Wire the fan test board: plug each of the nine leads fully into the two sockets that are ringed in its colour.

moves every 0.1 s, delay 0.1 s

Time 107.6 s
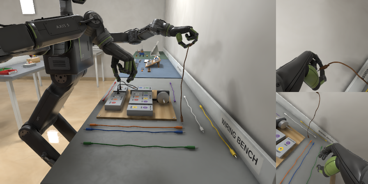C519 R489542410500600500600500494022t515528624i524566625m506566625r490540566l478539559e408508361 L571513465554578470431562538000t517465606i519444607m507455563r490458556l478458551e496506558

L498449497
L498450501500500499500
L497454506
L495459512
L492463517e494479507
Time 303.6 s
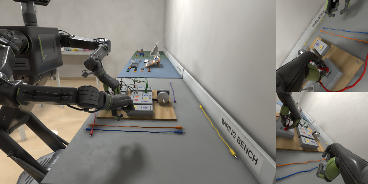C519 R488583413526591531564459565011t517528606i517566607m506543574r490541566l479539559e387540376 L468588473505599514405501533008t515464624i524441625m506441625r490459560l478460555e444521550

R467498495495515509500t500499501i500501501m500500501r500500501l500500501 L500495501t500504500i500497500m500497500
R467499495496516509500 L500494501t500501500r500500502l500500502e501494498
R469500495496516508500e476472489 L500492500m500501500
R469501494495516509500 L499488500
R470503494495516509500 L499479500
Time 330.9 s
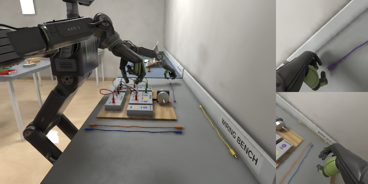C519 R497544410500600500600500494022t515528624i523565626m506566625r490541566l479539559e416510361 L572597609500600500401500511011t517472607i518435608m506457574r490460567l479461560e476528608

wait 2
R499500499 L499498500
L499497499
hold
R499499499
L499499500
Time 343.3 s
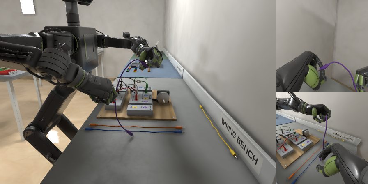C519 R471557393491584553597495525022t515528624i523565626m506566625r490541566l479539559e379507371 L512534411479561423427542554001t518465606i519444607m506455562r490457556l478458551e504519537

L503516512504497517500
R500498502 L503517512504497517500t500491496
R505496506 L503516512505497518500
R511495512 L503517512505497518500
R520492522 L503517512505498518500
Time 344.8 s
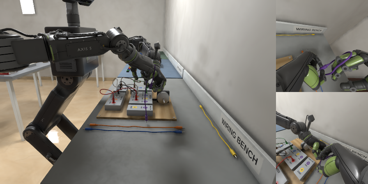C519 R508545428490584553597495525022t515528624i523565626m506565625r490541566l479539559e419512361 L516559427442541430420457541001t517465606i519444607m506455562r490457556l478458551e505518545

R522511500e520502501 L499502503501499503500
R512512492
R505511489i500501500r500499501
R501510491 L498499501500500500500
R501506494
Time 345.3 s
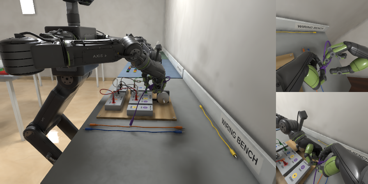C519 R517551426491584553597495525022t515528624i523565625m506565625r490540566l479539559e429514361 L516560428441540430421453540000t518464606i519444608m506455562r490457556l478458551e504519545

hold
L500499501
hold
hold
Ri500499500
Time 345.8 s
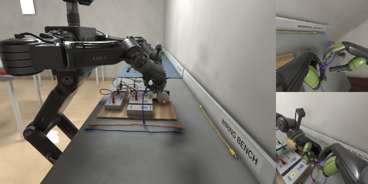C519 R518552425491584553597495525022t515528624i524566626m506565625r490540567l479539559e429514361 L516560428441540430421453540000t518464606i519444608m506455562r490457556l478458551e504519545

hold
R499500502
R498502503502500501500
R498504504503500501500i500499499
R498504503503501501500
R498503503503501500500
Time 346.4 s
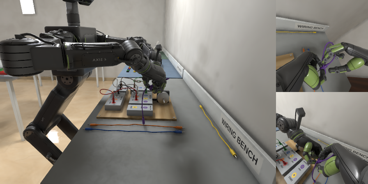C519 R517553425490583555597495524022t515528624i524566626m506565625r490540567l479539559e429514361 L516560428441540430421453540000t518464606i519444608m506455562r490457556l478458551e504519545

hold
hold
hold
Rt500503500i500498500m500496500
Rt500504500i500497500m500495500
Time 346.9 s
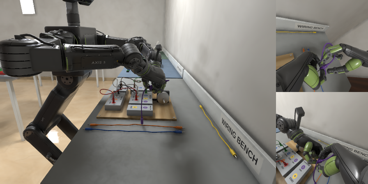C519 R517554426491581558597495523022t515528624i524565625m506565625r490540567l479539559e428514361 L516560428441540430421453540000t518464606i519444608m506455562r490457556l478458551e504519545

Ri500497501m500495500
Rt500504500i500496500m500495500
Rt500503500i500495500m500495500
Rt500503501i499493500m500494500
Rt500503501m500494500
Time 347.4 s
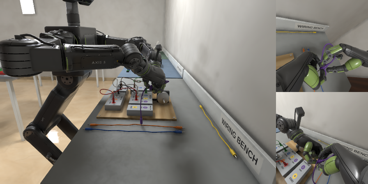C519 R517554426491581558597495523012t515533624i524562626m506558626r490540567l479539559e429514361 L516560428441540430421453540000t518464606i519444608m506455562r490457556l478458551e504519545

Rt500504500i499493499m500499499
Rt500505499i500492499
Rt500502499i500492499m500501499
Ri499491499
Ri499491498
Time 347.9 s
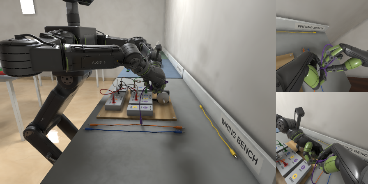C519 R517554426491581558597494523005t515536625i525556627m507557625r490540567l479539559e429514361 L516560428441540430421453540000t518464606i519444608m506455562r490457556l478458551e504519545

Rt500507498i498493498m500497499r500501499
Rt501514495i497491496m499494497r500500497l500500498
Rt502520493i496489495m499491496
Rt502520493i496488495r500500497l501500497
Rr500500497
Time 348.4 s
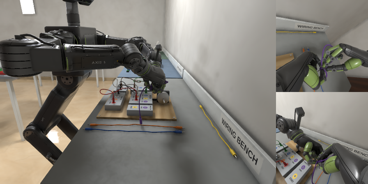C519 R517554426491581558597495523002t515538624i525554626m506556625r490540564l479539558e429514361 L516560428441540430421453540000t518464606i519443608m506455562r490457556l478458551e504519545

Rr500500497l501501498
Rr500500497l500500498
Rr500500497l500500498 Lt501490495
Lt500493496i501507496m500501502r500501501l501501501
Rr500501497l500501498 Lt500501500i500498499m500502507r500502505l501503503
Lt500508500i499491500m500500508r500501506l501502507
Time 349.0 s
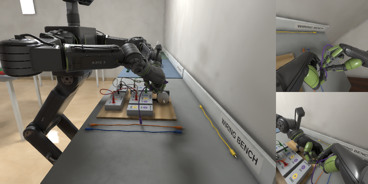C519 R517554426491581558597495523001t515539624i525554626m506556625r491540560l479540554e429514361 L516560428441540430421453540000t518464606i518443608m506455562r490457556l478458551e504519545

Lt500509500i499490499m500500509r500502508l500501504
Rr499501499l500501498 Lt500510501i499491500m500500506l500500503
Lt500507500i499496500l500500502
Lt500505500r500500502
Rr500501499 Lt500501500l500500502
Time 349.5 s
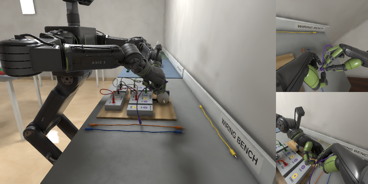C519 R517554426491581558597495523001t515539624i525553626m506556625r490541557l478541551e428514361 L516560428441540430421453540016t517475607i517432607m506457574r490460565l478460557e504519545

L500499503t500498500i500501500
L501498506l501500501
R499499502500499500500 L504497510t500498500
R499499503499498499500 L506496514
R498500507497496498500 L508495518500501499500
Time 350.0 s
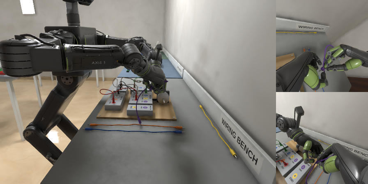C519 R517554426490581558597495524001t515539624i525553626m506556625r490542556l478541551e429515361 L517560430441540430421453540015t517474606i517432608m506457574r490460566l479461559e504519547

R497502512495493496500 L510494522499501497500
R496503516494489494500 L512494529499502493500
R496503519492487493500 L513493535499503489500e498498528
R495503521491486492500 L513493538499504486500e496497532
R495503522491485491500 L513495541499505485500e494501533
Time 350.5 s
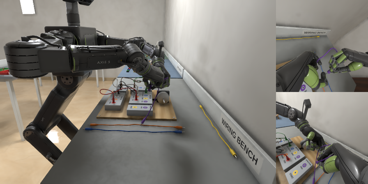C519 R516556432489587548591490540001t515539624i525553626m506556625r490542556l478541551e433516362 L524558443443545431418461542015t517474606i517433608m506457574r490460566l479460559e504520559

R495503521492486492500 L512499542499505485500e492506533
R495502521492486492500 L511502542499504485500e489508535
R495503521491486492500 L510505542499504485500e487510534
R495504520491486492500 L509506542499505486500m500500501
R494505520492485492500 L509507542499505486500
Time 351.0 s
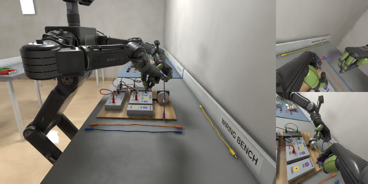C519 R514559441492594532577485563001t515539624i525553626m506556625r490542556l478541551e441517364 L530558463451557434414484549015t517474606i517433608m506457574r490460566l479460559e499522578

R494506520492485492500 L509510542499505485500
R495507519491486492500 L508511542498504485500
R495509518491486491500 L509512542498504485500
R495511516492486491500 L509513542499504485500e479517522
R495513514492486492500 L508515541499504485500e480517518
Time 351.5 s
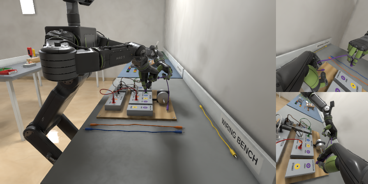C519 R512563452502599513551488585000t514540624i525553626m506557626r490542556l478541551e450519368 L536565488464569437419511557014t517474606i517432608m506457575r490460566l479460559e489532593

R496516511493488493500 L508516540499505485500e480518515
R497518507494491495500 L509516540499505485500
R498520504497494497500 L508516537499504485500
R498520502499497498500 L507516535499504486500
R498516500 L505512527499504489500
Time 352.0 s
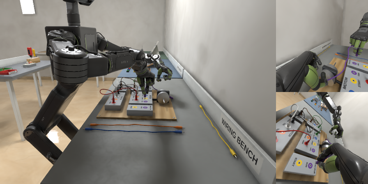C519 R511573457511599503532494595000t514540624i525553626m506558626r490542556l478541551e455523371 L542574510480576438430533563014t517474606i517433608m506457575r490460566l479460559e477541602

R499510500 L503508518499502493500
R499505500 L502504509500501496500
hold
hold
hold
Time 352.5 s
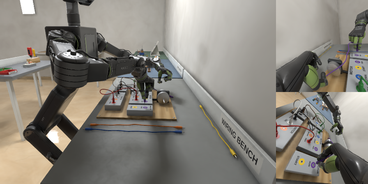C519 R511578457512599503531493595000t514540624i525553626m506558626r490542556l478541551e455525371 L544579519486577438437542566014t517474606i517433608m506457575r490460566l479460559e473546603

R499499500
R499499499 L498499499
L499499498
L499499499
hold
hold
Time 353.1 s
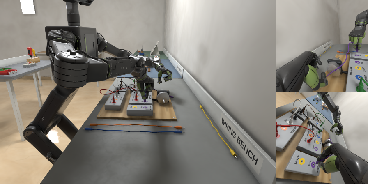C519 R511578457512599503531493595000t514540624i525553626m506558626r490542556l478541551e455525371 L544578518486577438437542566014t517474606i517433608m506457575r490460566l479460559e474546603

R499501499501500499500
R499503498503500499500
R499505497506500498500
R500507497509500497500
R500508496508500498500
R499507497506500498500
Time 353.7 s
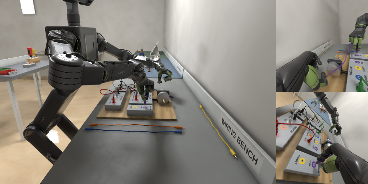C519 R511581456515598511531485594000t514540624i525553626m506558626r490542556l478541551e451526369 L544578518486577438437542566014t517474606i517433608m506457575r490460566l479460559e474546603

R499506499
R499505500
R499504501
R499503500
R499502500500500501500
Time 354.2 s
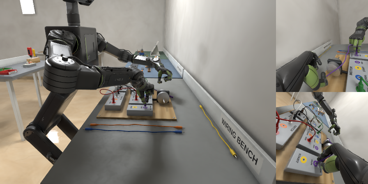C519 R511584455517597517531479593000t514540624i525553626m506558626r490542556l478541551e449528369 L544578518486577438437542566014t517474606i517433608m506457575r490460566l479460559e474546603

hold
hold
hold
R498502500
R498503499
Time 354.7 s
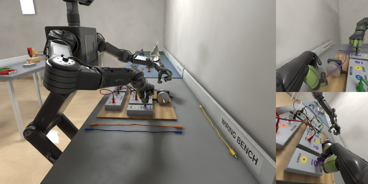C519 R511585455516597517531479593000t514540624i525553626m506557626r490542556l478541551e449528369 L544578518486577438437542566014t517474606i517433608m506457575r490460566l479460559e474546603

R498505499499500501500e502498500
R497507499
R497509499
R497511498499500502500
R497511498
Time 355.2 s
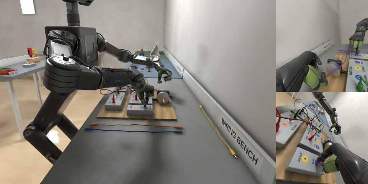C519 R511586455516597517531479593000t514541623i525553626m506557626r490542556l478541551e449528369 L544578518486577438437542566014t517474606i517433608m506457575r490460566l479460559e474546603

R497510498
hold
hold
Rm500489495r500501500 L499495499
R497507499t503508497i498495498m500493497r500500501l500499501 L499489499
Rt502496500i500505500m500501499r500499506l501498505 L500482500
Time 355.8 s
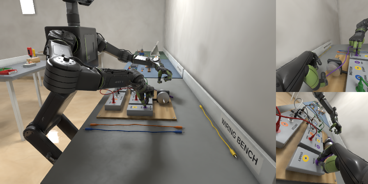C519 R511587455515597517531479593000t513542623i525552626m506558626r490542556l478541551e449528369 L544578518486577438437542566014t517474606i517433608m506457575r490460566l479460559e474546603

R497506499t502488501i500511499m500506499 L499478500e502487505
R498504499t501486502i500512500m500507500r500499504l500499504 L499481500e502488505
R499500500i500511499m501506500r500500502 L499486500
R499497501t500496501i499506500r500500502l500500502 L498492500
R499495501i499501500m500501500
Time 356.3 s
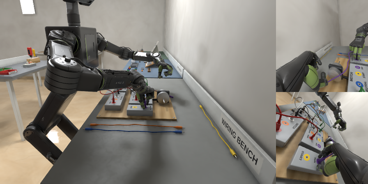C519 R511589455514598516532481593021t515529625i525565625m506565625r490541562l478539556e450529369 L545569518486577438437542566014t517474606i517433608m506457575r490460566l479460559e474541605

R500495501m500499500r500500502
R500492500i500498500r500500502l500500502
R499486500i500499500
R499478500
R499471501r500499501
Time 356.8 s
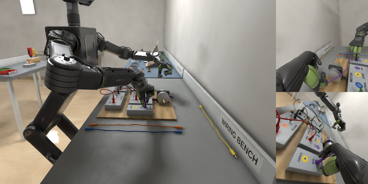C519 R511585455514598516532481593022t515528625i524566625m507566625r490541565l478539559e450527369 L544568518486577438437542566014t517474606i517433608m506457575r490460566l479460559e474540605

R499467501
R499468500
R499472500501500499500
R499482500
R499492500500500499500
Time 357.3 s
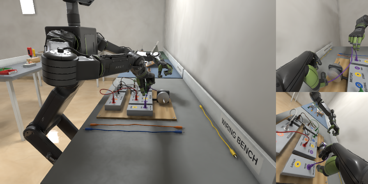C519 R511569455514598516531480593022t515528625i524565625m507566626r490540566l478539559e449523368 L544568518486577438437542566014t517474606i517433608m506457575r490460566l479460559e474540605

hold
hold
hold
hold
B500499500
B500491500
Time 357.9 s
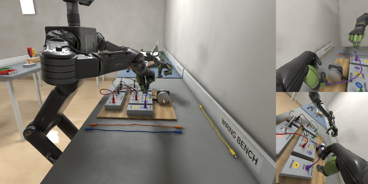C519 R511567455515598516531480593022t515528625i524565625m507566625r490540566l478539559e449522367 L544569518486577438437542566014t517474606i517433608m506457575r490460566l479460559e474540605

B500478500
B500464500
B499456500
B499455500
B500462500
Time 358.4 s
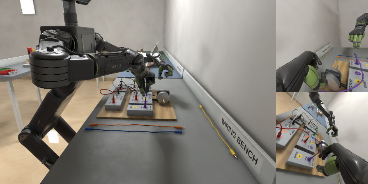C519 R510567442515598516531480593022t515528625i524565625m507566625r490540566l478539559e447522354 L543569505486577438437542566014t517474606i517433608m506457575r490460566l479460559e474540591

R499498505500500500500 B500475500
hold
hold
hold
hold
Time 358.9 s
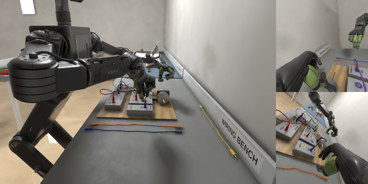C519 R509567430515597517531479593022t515528625i524565625m507566625r490540566l478539559e447522343 L542569493486577438437542566014t517474606i517433608m506457575r490460566l479460559e472540580

hold
hold
hold
hold
hold
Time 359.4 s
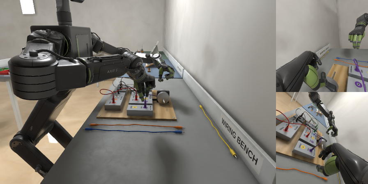C519 R509567430515597517532479593022t515528625i524565625m507566625r490540566l478539559e446522343 L542568493486577438437542566014t517474606i517433608m506457575r490460566l479460559e473540580

R501498503501502501500 L502499505502501499500t500499500
R504497503503505502500 L506500509505503499500t500496499i500503499m500500499r500500499l500500499
R507495505505509503500 L511502514509506499500t500499500i500501500r500501500l500501500
R510494507507513504500 L514505518512508498500t500497499i500504499r500500499
R512494509508515505500 L516509521514509497500t500501500i500500501r500500501l500500501
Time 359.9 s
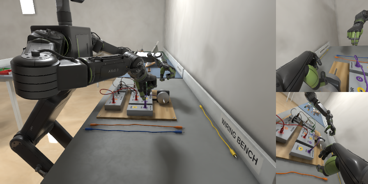C519 R511566432514597519539477589022t515528625i524565625m507566625r490540566l478539559e447522343 L545569497484582444441537571011t517471606i517434607m506457574r490460566l479461559e475539579

R512494510508515505500 L516514520515509497500t500498499i500503499r500500499l500499500
R512493510509515505500 L514519518516510497500t500501501i500499501m500500501r500500501l500500501
R512493509509516505500 L511523515516510497500r499500500
R512493509508516505500 L508526511515509497500r500500501
R511493510508516505500 L506528508515509497500r500500499
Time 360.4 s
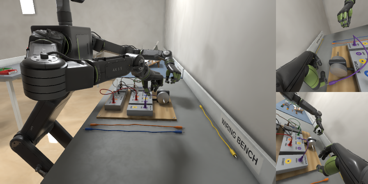C519 R518563437511594531565470570022t515528625i524565625m507566625r490540566l478539559e451524345 L553579508481594472457518589010t517471606i518435608m506457574r490460566l478461560e485535570

R512493510509516505500 L504528505513508497500l501500499
R512493510509515505500 L503525502510506497500e509500485
R512494509509516505500 L501519501
R512494510509516505500 L500511501502501499500
R511494510509516506500 L499505501r500500501
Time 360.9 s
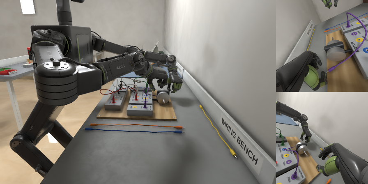C519 R525560443513590542585468542022t515528625i524565625m507566625r490540566l478539559e455528348 L556593512483598494469501595011t517472607i518434608m506457575r490460566l479461559e490535562

R511493510508516506500 L499500500
R511493510508516505500 L498499499500500500500
R512493510509515505500
R512494509509515505500 L499499500
R511494510508516505500
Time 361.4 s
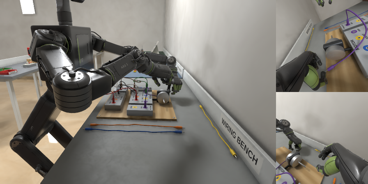C519 R533557448517584552596474511022t515528625i524565625m507566625r490540566l478539559e462536355 L556595512483598495469500595011t517472607i518434608m506457575r490460566l479461559e490536561

R511494510508516505500e516509518 L499498500
R511493510509516505500
R511493510509515505500
R511494510508515505500
R511494510508515505500
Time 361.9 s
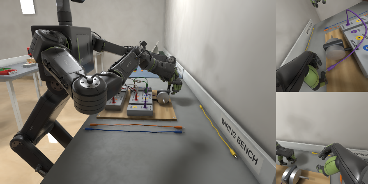C519 R540553454525577559596484479022t515528625i524565625m507566625r490540566l478539559e470541364 L556595512483598495469500595011t517472607i518434608m506457575r490460566l479461559e490536561

R510494509508514505500
R506495507506510504500
R504497504503507502500
hold
hold
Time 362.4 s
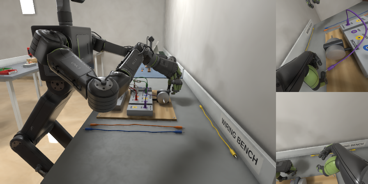C519 R545551458533572561590496457022t515528625i524565625m507566625r490540566l478539559e476545374 L556595512483598495469500595011t517472607i518434608m506457575r490460566l479461559e490536561

R499498499
hold
hold
hold
L497501499
L495503498
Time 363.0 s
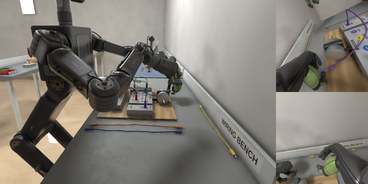C519 R545551458533572561590496456022t515528625i524565625m507566625r490540566l478539559e476544374 L556595512483598495469500595011t517472607i518434608m506457575r490460566l479461559e490536561

L492507497
L490510497
L490512497
L491512497
L494511498
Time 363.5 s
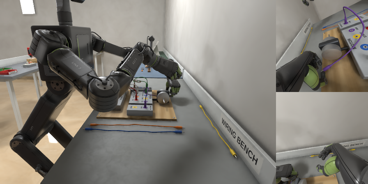C519 R545551458533572561590496456022t515528625i524565625m507566625r490540566l478539559e476544374 L553600511483598495469500595011t517472607i518434608m506457575r490460566l479461559e488538563

L497508499
L498505499
L498503499
L498504499
Li500500499
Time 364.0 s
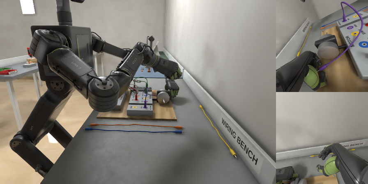C519 R545551458533572561590496456022t515528625i524565625m507566625r490540566l478539559e476544374 L551603510484599494469500595011t517472606i518434608m506457575r490460566l479461559e487540563

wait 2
Lt500496501i500504501
L498503499
Li500504501
Lt500497500i501505500
R499499500 Li501505500
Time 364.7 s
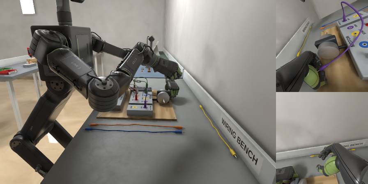C519 R545551458533572561590496456022t515528625i524565625m507566625r490540566l478539559e476544374 L551603510484599495469500595007t518469606i518438608m506457575r490460566l479461559e487541563

Lt500498500i501505500
Lt500503501i500505501
Li500502501
Lt500497499i500502498m500500499r500500499
Lt501492497i501504496m500500497r500500497l500500498
